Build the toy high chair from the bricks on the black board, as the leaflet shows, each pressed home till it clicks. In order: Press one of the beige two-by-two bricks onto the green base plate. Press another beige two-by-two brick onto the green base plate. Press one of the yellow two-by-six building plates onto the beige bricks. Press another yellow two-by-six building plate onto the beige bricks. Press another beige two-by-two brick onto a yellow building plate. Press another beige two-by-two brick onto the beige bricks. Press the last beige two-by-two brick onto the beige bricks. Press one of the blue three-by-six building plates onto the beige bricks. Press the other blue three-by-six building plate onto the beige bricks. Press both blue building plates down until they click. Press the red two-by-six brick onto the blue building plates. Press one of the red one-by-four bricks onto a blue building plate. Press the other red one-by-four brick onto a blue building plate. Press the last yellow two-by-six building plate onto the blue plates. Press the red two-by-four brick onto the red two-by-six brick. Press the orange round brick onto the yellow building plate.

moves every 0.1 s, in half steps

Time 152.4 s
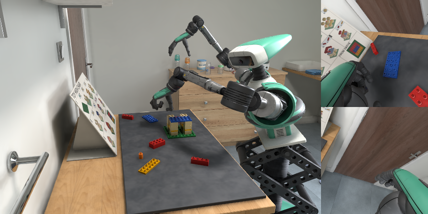C519 R530551650500600500401500516096t515488623i521606624m504606625r487607622l472604602e609559678 L502607545501600500597499475024t516480607i517426608m507456574r490460565l479461559e568563465

L453524559500428502500e446468605
L453526559500428502500e449474619
L453528559498428500500e455486626
L457532556498432500500
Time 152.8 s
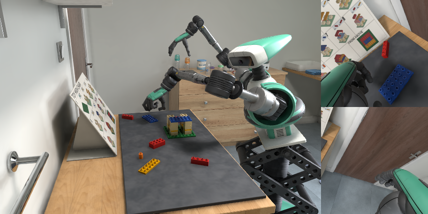C519 R530551650500600500401500516096t515488623i521606624m504606625r487607622l472604602e609559678 L492612557501600500597499525024t516480607i517426608m506456574r490460566l479461559e557558488

L466534544498446502500
L477534529500462502500
L487520515500480500500
hold
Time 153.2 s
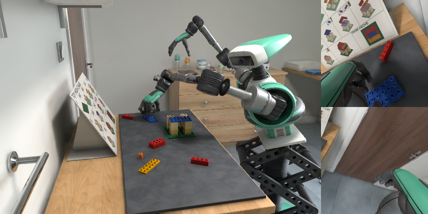C519 R530551650500600500401500516096t515488623i521606624m504606625r487607622l472604602e609559678 L487618564500600500585500552024t516480607i517426608m506456574r490460566l479461559e553561504

hold
hold
hold
L502512498
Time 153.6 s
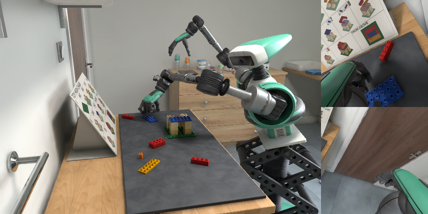C519 R530551650500600500401500516096t515488623i521606624m504606625r487607622l472604602e609559678 L487618565500600500585500552024t516480607i517426608m506456574r490460566l479461559e553561505

L503524495
L503530495
L502524498
L502518500
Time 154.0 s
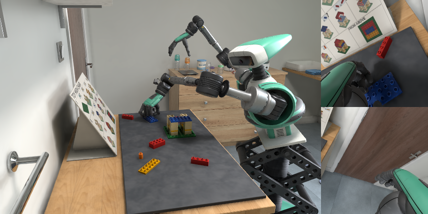C519 R530551650500600500401500516096t515488623i521606624m504606625r487607622l472604602e609559678 L487622564500600500585500552024t516480607i517426608m506456574r490460566l479461559e552563504

L502512500
hold
hold
hold
Lt501494500
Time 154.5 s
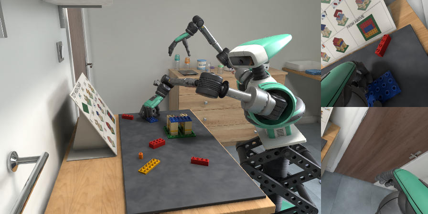C519 R530551650500600500401500516096t515488623i521606624m504606625r487607622l472604602e609559678 L487624564500600500585500552024t516480607i517425608m506456574r490460566l479461559e552564504

hold
hold
Lt499500499i500503499
Lt499499499i500505499m501500498r500500499l500500499
Lm501500497r500500497l500500498
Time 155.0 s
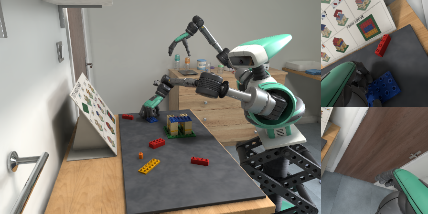C519 R530551650500600500401500516096t515488623i521606624m504606625r487607622l472604602e609559678 L487624564500600500585500552022t517478606i516426607m506456573r490460565l478461559e552564504

L502494500t500496499i501505499m500500497l500500497
L504484497500504500500m500500497r500500497e505488493
L510472490500516500500t501495499i501505499m500500497r500499498l501499498e513476473
L520460479500534502500m500500497r500499498l501499498e518474441
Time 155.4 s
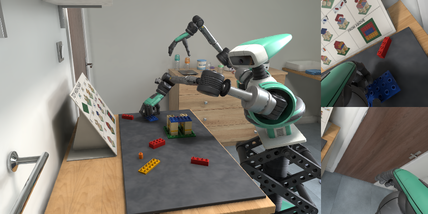C519 R530551650500600500401500516096t515488623i521606624m504606625r487607622l472604602e609558678 L488621563500600500589500546019t517476606i517428607m506456569r490459562l479460556e553561502

L532460469500550500500m500500497r500500497l501499498e523484414
L537454464502560500500t500496499i500505499m500500497r500500497l500500498e532486399
L541458461502564500500t500495498i501506498m500500497l500500498
L543464460500566500500i501505498m500500497r500499498l500500498
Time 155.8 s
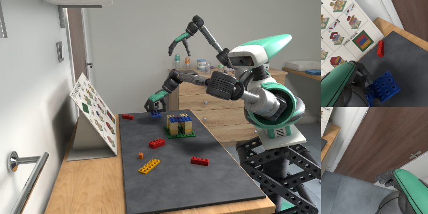C519 R530551650500600500401500516096t515488623i521606624m504606625r487607622l472604602e609559678 L496612555500600500600500505019t517476606i517429607m506456566r490459559l479460553e559559482

L541466461500566498500m500500497r500499498l500499498
L541470461500566498500t500493498i501507498m500499498
L541470461502566500500t500492497i501508497r499499499e547522423
L540472459500568500500t500491497i501509497r499499499
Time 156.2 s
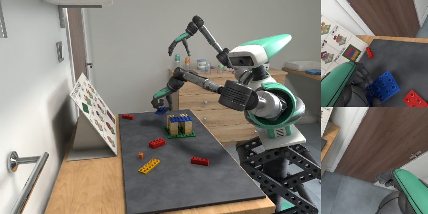C519 R530551650500600500401500516096t515488623i521606624m504606625r487607622l472604602e609559678 L504606547500600500591500459019t517476606i517429607m506455563r490458557l478459551e568563465

L541472461500568500500t501490497i502510496
L539476461500566498500t501489496i502511495r500499499
L539480461500566498500
L539482459500566498500t501488496i502512495
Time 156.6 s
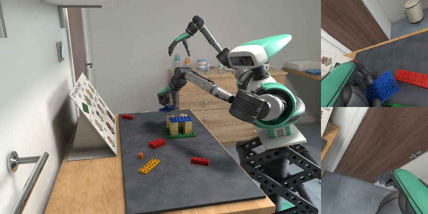C519 R530551650500600500401500516096t515488623i521606624m504606625r487607622l472604602e609559678 L512601539500600500563500422019t517476606i517429607m506455563r490457556l478459551e575569454

L540486459500568498500
L541490461500568498500e519514482
L536504466500558498500
L526520476500540498500
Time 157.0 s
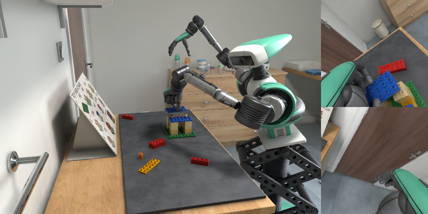C519 R530551650500600500401500516096t515488623i521606624m504606625r487607622l472604602e609559678 L519600532499600500528500404019t517476606i517429607m506455563r490457556l478459551e579573450

L514526487498524498500
L505516495t500492497i501509497m500500499
Lt500495498i501506498l500499499
hold
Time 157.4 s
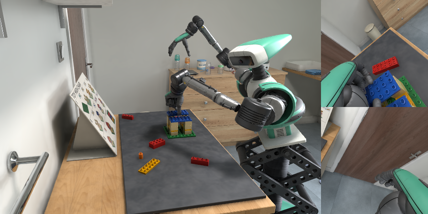C519 R530551650500600500401500516096t515488623i521606624m504606625r487607622l472604602e609559678 L521604531500600499517499402019t517476606i517429607m506455562r490457556l478458551e579575449

hold
L501500496500502500500
L502504489498506500500
hold
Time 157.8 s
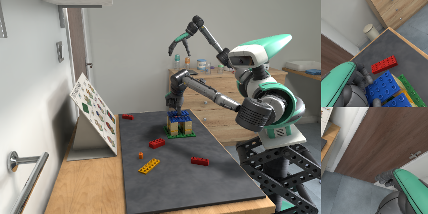C519 R530551650500600500401500516096t515488623i521606624m504606625r487607622l472604602e609559678 L521604529500600498515498401019t517476606i517429607m506455562r490457556l478458550e580575449

L501502496
L502502498
L502504498
L502504498
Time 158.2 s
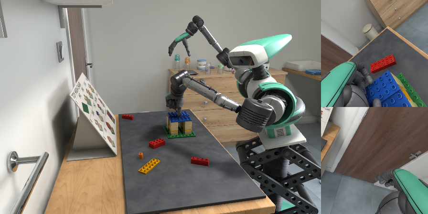C519 R530551650500600500401500516096t515488623i521606624m504606625r487607622l472604602e609559678 L522605529500600498515498401019t517476606i517429607m506455562r490457556l478458550e580575449

L500506500
L500514500496500501500
L500524500492500500500t500494499i501507498
L500528500485500497500t499492498i501508498
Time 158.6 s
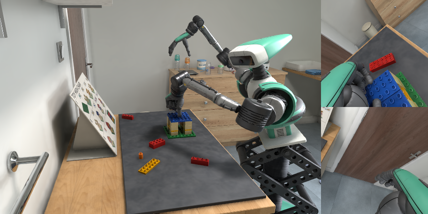C519 R531551650500600500401500516096t515488623i521606624m504606625r487607622l472604602e609559678 L521606529499600495515495401020t517477606i517429606m506455562r490457556l478458550e580576449

L500534502485500495500t500490498
L502538500493502497500t501489497i502509498
L501542496504502499500t501487497i502510499
L501542496500502498500t501486497
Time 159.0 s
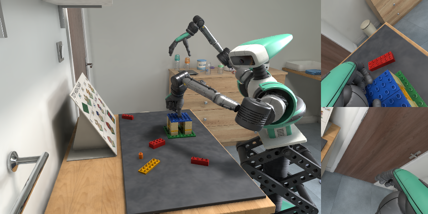C519 R531551650500600500401500516096t515488623i521606624m504606625r487607622l472604602e609559678 L521607529499600494515494401020t517477605i517429605m506455562r490457556l478458550e579575450

L502542498491502496500i502511498
L502542498493502495500
L502538498501502496500
L503520495510502498500
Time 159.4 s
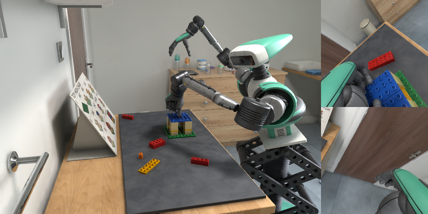C519 R531551650500600500401500516096t515488623i521606624m504606625r487607622l472604602e609559678 L521607529499600493515493401020t517477605i517429605m506455562r490457556l478458550e578575450

L503502493514502499500
L503500495
L502502498
hold
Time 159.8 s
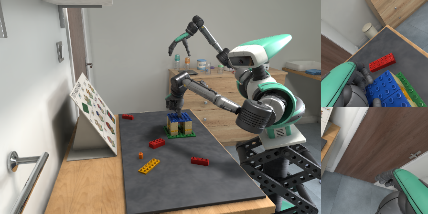C519 R530551650500600500401500516096t515488623i521606624m504606625r487607622l472604602e609559678 L521607529499600497515498401019t517475607i517428608m506455562r490457556l478458550e580577449

hold
L502510500
L502516500
L502524500498502498500
L500532500493502497500
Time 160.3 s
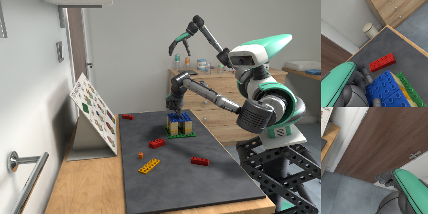C519 R531550650500600500401500516096t515488623i521606624m504606625r487607622l472604602e609559678 L521607529499600497515497401019t517476606i517428607m506455562r490457556l478458550e580577449

L502540500502502498500
L502544498510502498500
L501546496504502497500
L502546498495502495500e498502498
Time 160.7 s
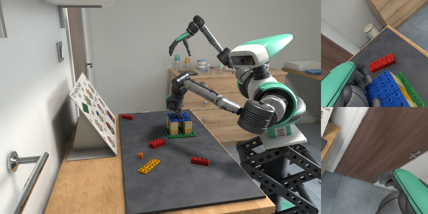C519 R531550650500600500401500516096t515488623i521606624m504606625r487607622l472604602e609559678 L521607529498600499515499401019t517476604i517428606m506455562r490457556l478458550e580577448

L500544498497502495500
L502540498503502495500
L502522498
L502506498
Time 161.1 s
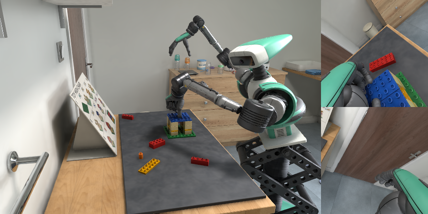C519 R531551650500600500401500516096t515488623i521606624m504606625r487607622l472604602e609559678 L521607529499600498516498401019t517476604i517428606m506455562r490457556l478458550e580576449

L502502498
L502502498502502500500
hold
hold
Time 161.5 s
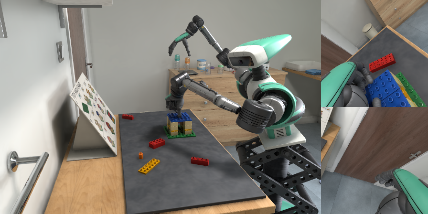C519 R531551650500600500401500516096t515488623i521606624m504606625r487607622l472604602e609559678 L521607529500600498515498401018t517475606i517428608m506455562r490457556l478458550e580576448

L502502500t500492498i501510497
L502498500t500497499i500504499
L500488500502500500500t500501500i500499500
L500478498504500499500t500502500i500498500
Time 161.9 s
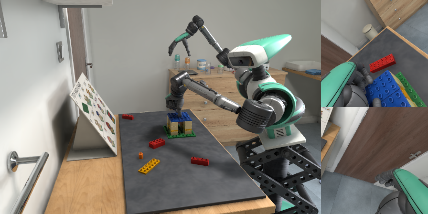C519 R530551650500600500401500516096t515488623i521606624m504606625r487607622l472604602e609559678 L522606529500600499515499401019t517475606i517428608m506455562r490457556l478458550e580576448

L500480500t500502500i500497500
Lt500504500i500499500m500501503r500502502l501502502
Lm500502507r500501504l500501503
Lt500503500m500502508r500503505l501502506
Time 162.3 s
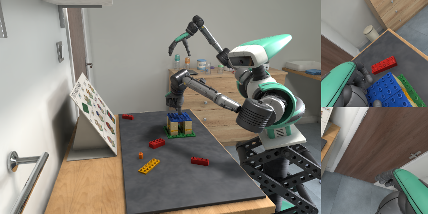C519 R530551650500600500401500516096t515488623i521606624m504606625r487607622l472604602e609559678 L522603529500600500515500401023t517479606i517426608m506457567r490458559l478459553e580576449

Lm500501507r500501506l500501503
Lt499501500m500499505r500500504l501502503
L505500483500492500500t500495500i500505500m500499504r500500505l501501504
L508498451500476500500t500496500
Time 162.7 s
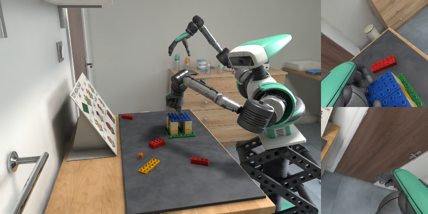C519 R530551650500600500401500516096t515488623i521606624m504606625r487607622l472604602e609559678 L522603527500600500518500402020t517478606i517428608m506456574r490460565l479461558e581576448

L513496426500464500500i501505500
L516496419500460500500t501498500i501505500l500500501
L513498436500448500500t500498500i500505500
L508500468500430498500t500498500i500505500
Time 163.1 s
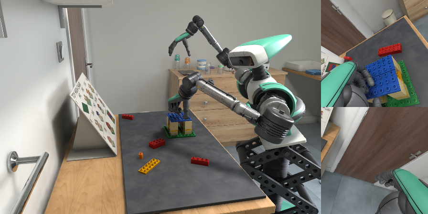C519 R531551650500600500401500516096t515488623i521606624m504606625r487607622l472604602e609559678 L525603512500600500550500413014t517475606i517435608m506456574r490460566l479461560e594581441

L503500493500414498500t500497500i501505500
L500498502498408500500t501497500i501505500
L500498502498408500500t501496500i501505500
L500500502500408500500t500496500i500505500e484482510
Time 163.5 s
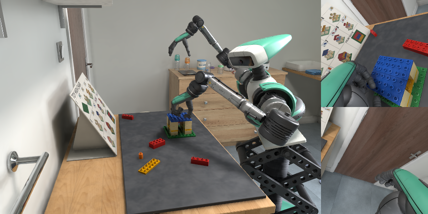C519 R531551650500600500401500516096t515488623i521606624m504606625r487607622l472604602e609559678 L525603512500600500592500461007t518471607i519441608m506456574r490460566l479461560e597583439

L500500502500408500500t500496500
L500500502500408500500t500496500
L500502502500426500500t500496500e456470525
L498500500500460500500t500496500
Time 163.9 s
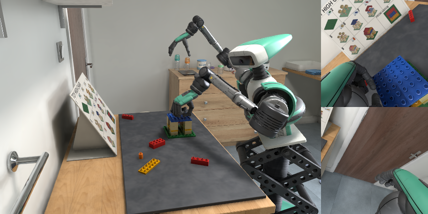C519 R530551650500600500401500516096t515488623i521606624m504606625r487607622l472604602e609559678 L525603512499600500599501516001t518466607i518443608m506456574r490460566l479461560e590577443

Lt500496500
Lt500500499i500502499
L502500500t500497497i501506497m500500498r500500498l500499498
Lt500501499i500501499m499500500r500500499l500499500
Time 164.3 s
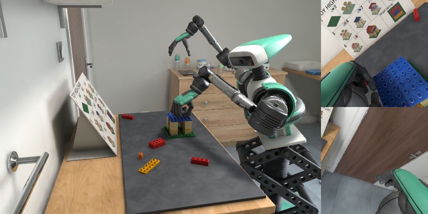C519 R531551650500600500401500516096t515488623i521606624m504606625r487607622l472604602e609559678 L525603512500600500598500518000t518463605i519446607m506456573r490460565l479461559e589576443

Lt500496498i500503498m500500499r500500499l500500499
L500502500t500500502i500497502m500500501r500500501l500500501
hold
hold
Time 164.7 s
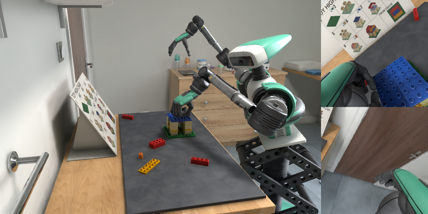C519 R530551650500600500401500516096t515488623i521606624m504606625r487607622l472604602e609559678 L524603512500600500598500518000t518462606i519444608m506457574r490460566l478461559e589576443

hold
L515502505
L526506509
L522510508
